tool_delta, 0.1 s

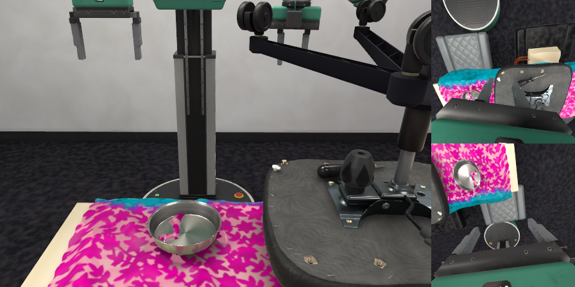R -227 118 741, 0 100 0, -100 0 1, 110. L 183 148 827, 0 100 0, 96 0 -27, 42. Camera 465, 0 41 91, 100 0 0

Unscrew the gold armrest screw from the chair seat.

R500500500500500500500 L519464527500500518484
